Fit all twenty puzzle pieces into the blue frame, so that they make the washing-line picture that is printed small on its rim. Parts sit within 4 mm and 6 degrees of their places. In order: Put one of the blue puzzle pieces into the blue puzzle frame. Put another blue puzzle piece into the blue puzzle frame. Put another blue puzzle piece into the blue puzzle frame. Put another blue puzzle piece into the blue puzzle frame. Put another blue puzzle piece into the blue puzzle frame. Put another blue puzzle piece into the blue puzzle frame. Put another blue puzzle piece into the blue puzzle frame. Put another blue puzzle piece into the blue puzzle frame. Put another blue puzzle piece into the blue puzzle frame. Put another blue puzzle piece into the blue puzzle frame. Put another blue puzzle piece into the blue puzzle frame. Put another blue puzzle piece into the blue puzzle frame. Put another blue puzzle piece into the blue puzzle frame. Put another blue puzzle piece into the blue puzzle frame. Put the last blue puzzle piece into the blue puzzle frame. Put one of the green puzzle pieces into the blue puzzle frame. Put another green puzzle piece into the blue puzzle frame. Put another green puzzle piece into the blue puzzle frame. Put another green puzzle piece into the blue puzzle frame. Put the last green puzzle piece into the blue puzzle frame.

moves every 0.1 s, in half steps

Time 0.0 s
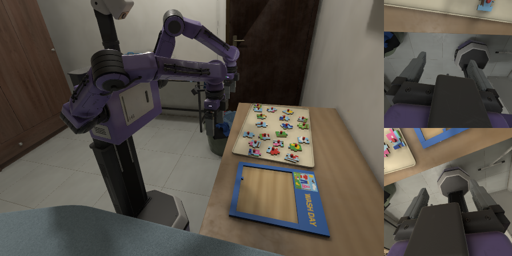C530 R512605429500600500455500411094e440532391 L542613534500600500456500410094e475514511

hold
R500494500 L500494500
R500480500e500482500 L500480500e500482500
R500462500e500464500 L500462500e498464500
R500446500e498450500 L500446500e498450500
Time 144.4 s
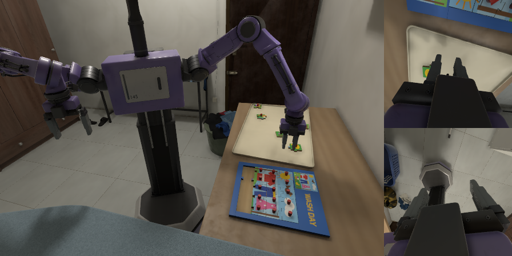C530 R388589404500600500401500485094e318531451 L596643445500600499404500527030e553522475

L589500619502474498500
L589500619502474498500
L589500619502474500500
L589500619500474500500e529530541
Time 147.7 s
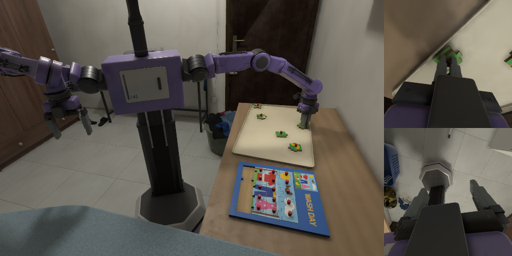C530 R388589404500600500401500485094e318531451 L644655510500600500403500476011e571559505

L494470494500494500500
L481450481500486500500
L461440467500476500500
L432444444500464500500
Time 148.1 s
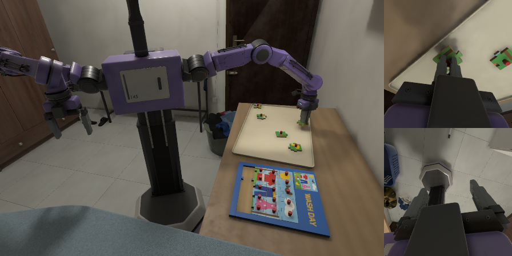C530 R388589404500600500401500485094e318531451 L640647506501600500406501466011e569549500

L406458423500454500500
L391476409500450502500
L385490405500448502500
L383498401498448504500
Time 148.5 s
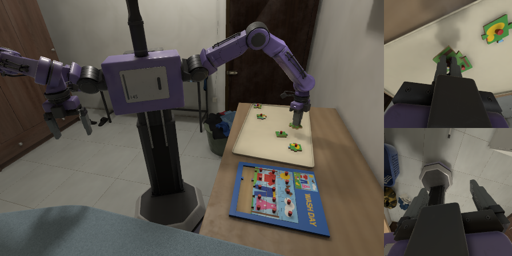C530 R388589404500600500401500485094e318531451 L621642490502600500421502438011e562530486

L383502401498448502500
L383502401500448502500
L383502403500448502500
L383502401500448502500
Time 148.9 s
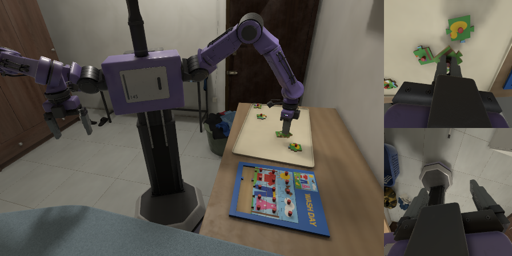C530 R388589404500600500401500485094e318531451 L600643472502600500446501416011e551521472

L385500401498448502500
L385500401498448502500
L385500401498448502500e414486427
L383502403500448502500
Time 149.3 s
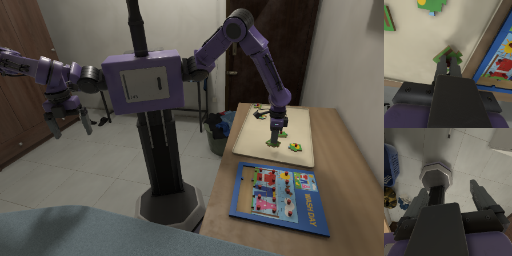C530 R388588404500600500401500485094e318531451 L580642454501600500476500403011e537517459

L383502401500448502500
L383504401498448502500
L387506403498448502500
L396514413498450502500
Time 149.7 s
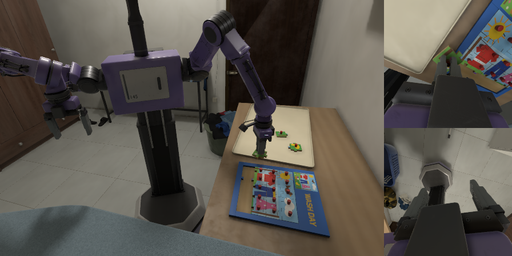C530 R388589404500600500401500485094e318531451 L560643436501600500509500400011e518516448

L410522423500452502500
L434532442498460502500
L455538461498468502500
L477536479498480502500
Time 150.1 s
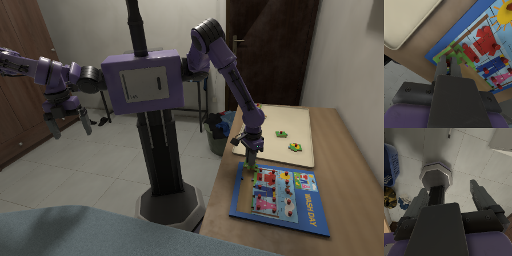C530 R388589404500600500401500485094e318531451 L548649426501600500533500406011e508521441

L490528492500490500500
L498514496500496500500
hold
hold
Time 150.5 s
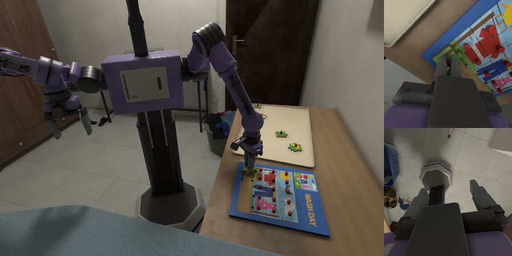C530 R388589404500600500401500485094e318531451 L548652425500600500536500407011e508524440

hold
hold
L502500500500494500500
L502502500500488500500
L502504500
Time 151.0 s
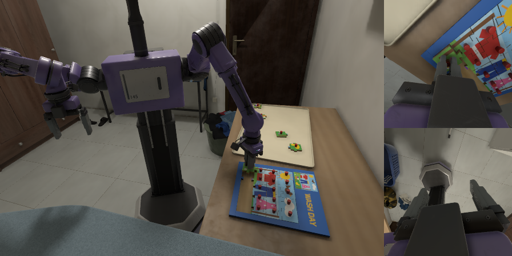C530 R388589404500600500401500485094e318531451 L548652425500600500539500408011e508524439

hold
L500506500
L500508500e500508496
L500514500e502512494
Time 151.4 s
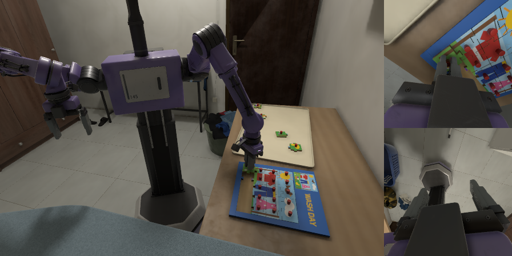C530 R388589404500600500401500485094e318531451 L548653425500600500541500409011e509525439

L500516500e504512494
Le506508496
hold
hold
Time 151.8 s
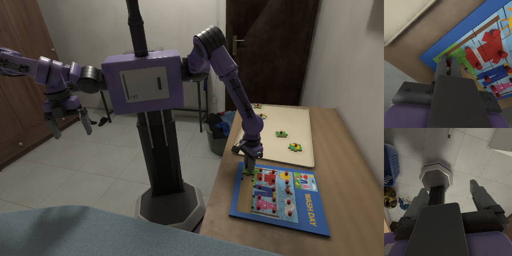C530 R388589404500600500401500485094e318531451 L548655425500600500541500409011e509526438

hold
L500502500500500500519
hold
hold
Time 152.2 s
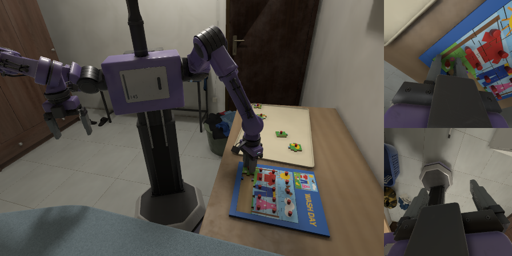C530 R388589404500600500401500485094e318531451 L548655425500600500541500409030e509527438

hold
L500490502
L500476504500498500500
L505458518500496500500
L513444538500492500500
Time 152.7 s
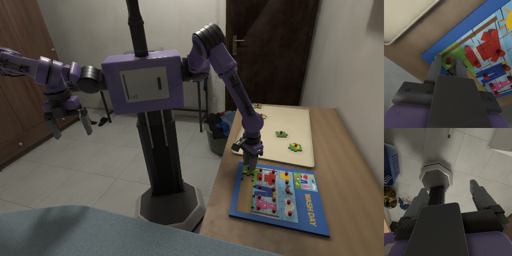C530 R388589404500600500401500485094e318531451 L548652426500600500542500409030e508524440

L526444573500488500500
L537456609500484500500e537450547
L546476635500480500500e565458552
L550490648500478500500e582466558
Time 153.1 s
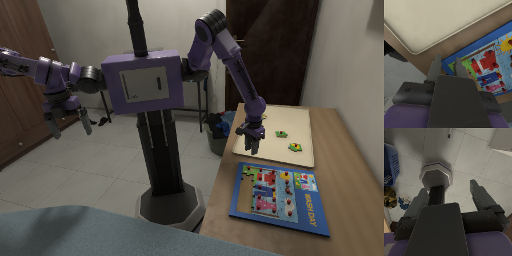C530 R388589404500600500401500485094e318531451 L554643443501600500550499413030e514514448

L552498650500478500500e594476567
L550500652500480500500
L550500652502480500500
L550500654502480500500
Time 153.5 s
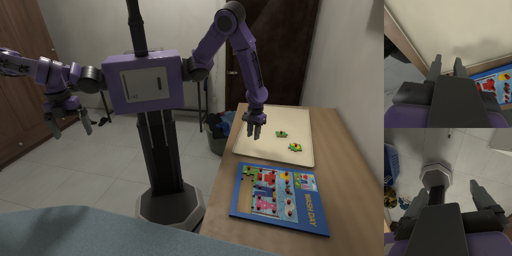C530 R388589404500600500401500485094e318531451 L562643470500600499561499421030e531510463

L552502652502480500500
L550502652502480500500
L552500652502480498500e560516566
L552500654502478498500
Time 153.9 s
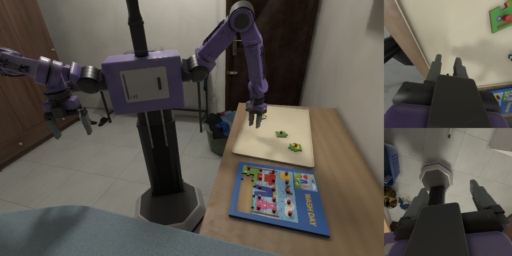C530 R388589404500600500401500485094e318531451 L571643498500600499570500429030e544511478

L554498654502478498500
L554500654502478500500e555544542
L554498654502480498500e555554538
L554500654502480498500e557568530
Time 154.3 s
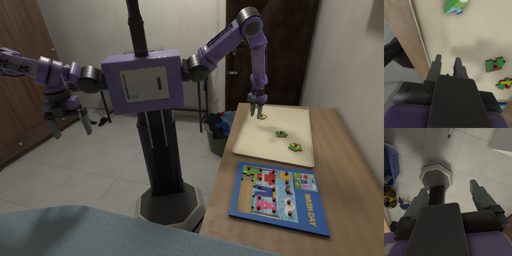C530 R388589404500600500401500485094e318531451 L579643526500600499579500439030e554518487

L552498652502480498500e557572542
L552498652502480500500e552574554
L552498652502480500500e550584559
L552500652502480498500e544594565
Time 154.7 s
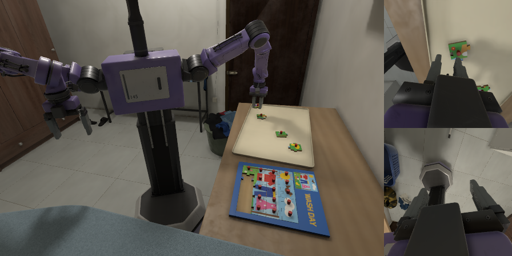C530 R388589404500600500401500485094e318531451 L588643553500600499587500450030e564532496

L550504644502480498500e538604563
L544510629502480498500e528606567
L537518605502482498500e518598563
L528526579502486498500e508584552
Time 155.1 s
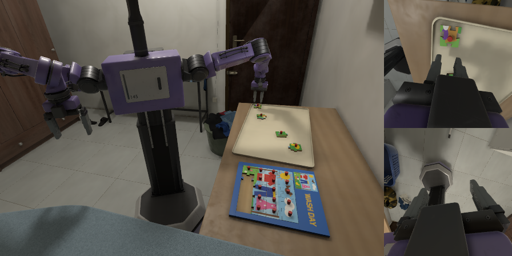C530 R388589404500600500401500485094e318531451 L596644578499600500592500461030e569551508

L519528551500490498500
L511526528500494498500
L506518510
L504510502502498498500
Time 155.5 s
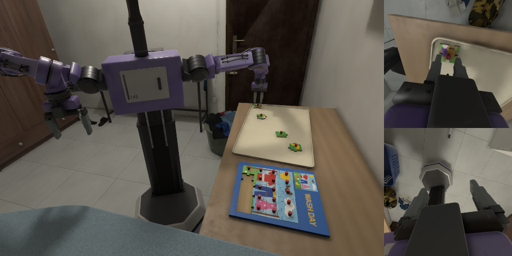C530 R388589404500600500401500485094e318531451 L598649584500600499594500465030e570560514

hold
L500500500
hold
hold
L502512500
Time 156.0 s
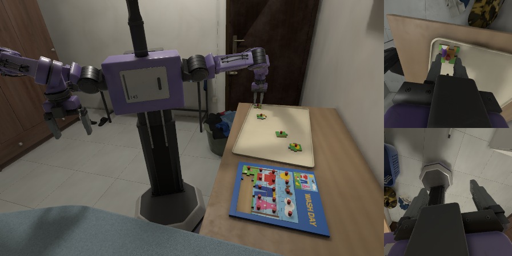C530 R388589404500600500401500485094e318531451 L598649584500600500594500466030e570560514

L504524500
L504532500
L502530500
hold
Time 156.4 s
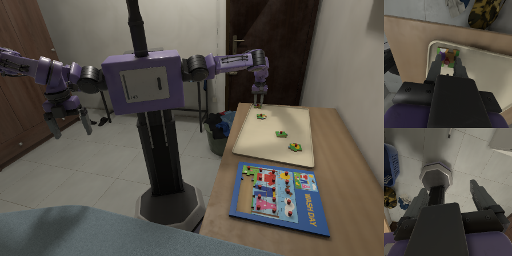C530 R388589404500600500401500485094e318531451 L599654585500600500594500466030e569562515

hold
L500500500
L500500500500500500470
hold
